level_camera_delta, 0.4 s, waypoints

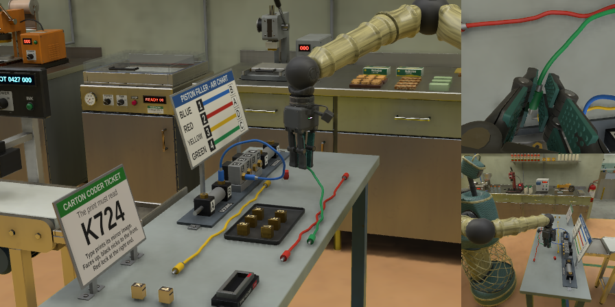R 167 537 1824, -2 100 -2, -70 -3 -71, 13. Camera 617, -1 27 96, 100 3 0

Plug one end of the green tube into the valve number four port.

R470515570503465499487
